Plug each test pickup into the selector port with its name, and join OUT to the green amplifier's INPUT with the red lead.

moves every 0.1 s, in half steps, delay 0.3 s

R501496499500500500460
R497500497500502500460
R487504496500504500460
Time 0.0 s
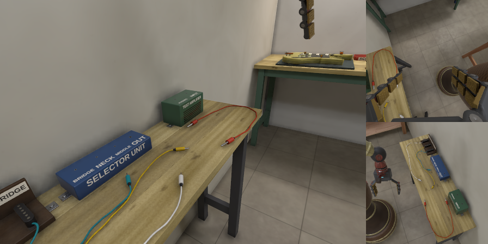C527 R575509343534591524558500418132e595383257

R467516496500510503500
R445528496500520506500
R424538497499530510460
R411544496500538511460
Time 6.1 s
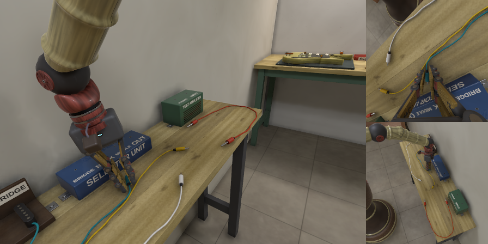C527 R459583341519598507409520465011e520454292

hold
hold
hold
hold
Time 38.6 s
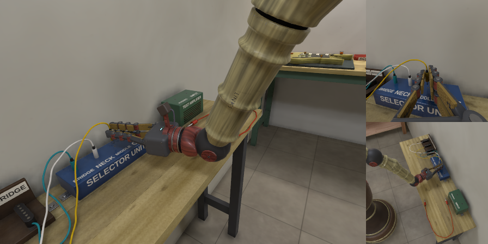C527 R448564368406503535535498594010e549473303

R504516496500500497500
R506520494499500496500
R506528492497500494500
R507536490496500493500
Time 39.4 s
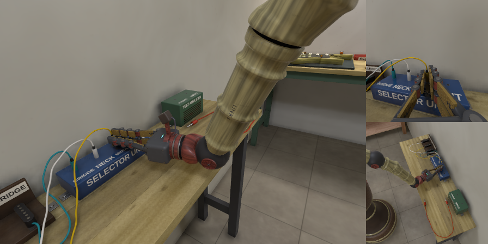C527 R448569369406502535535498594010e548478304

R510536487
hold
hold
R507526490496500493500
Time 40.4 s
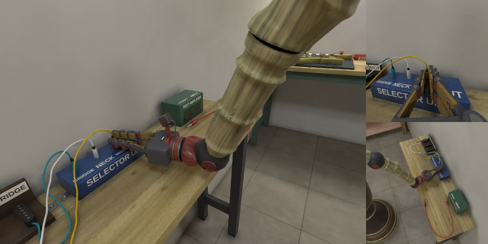C527 R448571369406502535535498594010e548480304

hold
R500494497500500500515
hold
hold
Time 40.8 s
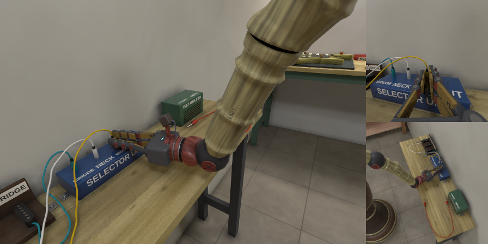C527 R448571369406502535535498594010e548479304

hold
hold
hold
hold
hold
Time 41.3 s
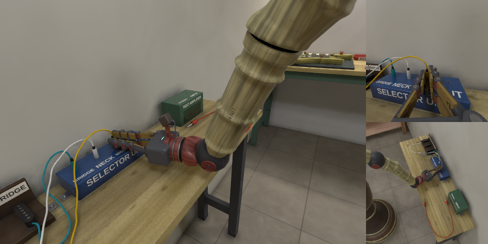C527 R448570369406502535535498594013e548479304

hold
hold
R510492496499496499504e508502500
R521486493499490496500e521494504
R537480491499476490500
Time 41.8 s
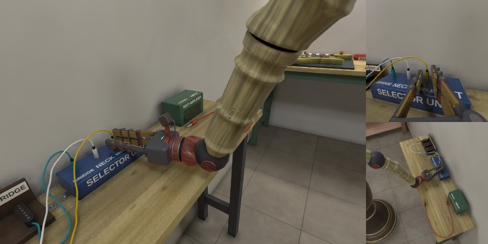C527 R448570369406502535535498594025e548479304

R547478490497462483500
R552478493497448477500
R555482493499440473500
R555486496501436470500
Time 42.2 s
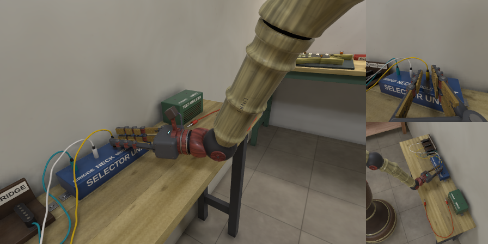C527 R453568368403507525525498597029e553476305

R555490496503436469500
R552490498507436470500
R554492500510434470500
R555492501514434472500
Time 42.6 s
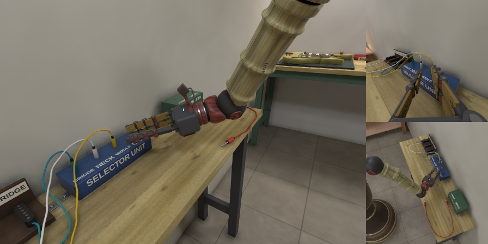C527 R465565366406527480479498598029e562467320

R555492504517436475500
R554494503520436477500
R552494504523436477500
R552494504524436482500
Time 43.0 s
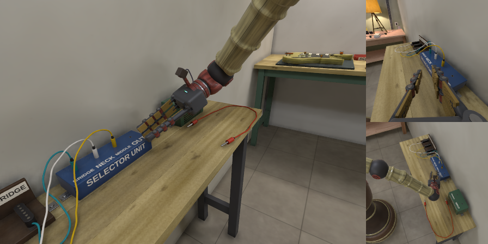C527 R474564367426545449443498582029e562468327

R551494506525436483500
R551496506527434487500
R550496507528434491500
R551498508528434494500
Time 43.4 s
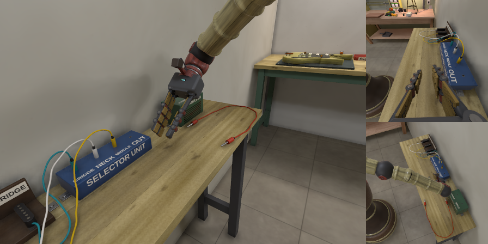C527 R486564369465564432410498544029e556474332

R551496508530436496500
R550494510528436500500
R548496508528434503500
R548500511528434506500
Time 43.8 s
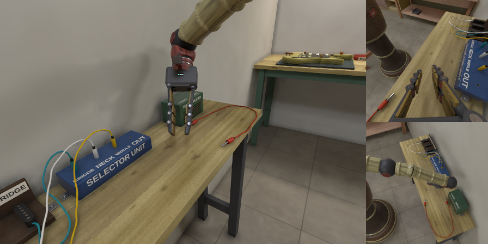C527 R496564372498579438400498501029e550473330

R545498511528434508500
R544498513525434511500
R544498513523434514500
R544500513520434517500
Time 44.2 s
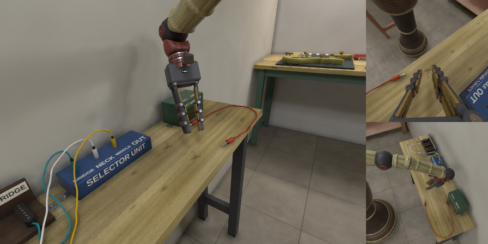C527 R505565374518589459410499457029e548461323

R542502514518434518500
R541502513517436520500
R540502511513436521500
R540502511510436521500
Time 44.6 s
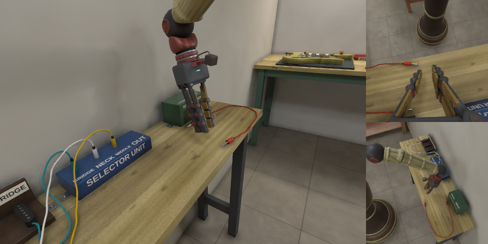C527 R513566377522595479434499425029e551451317

R540504514507434521500
R538504513504434521500
R537506511501434521500
R537508511500434517500
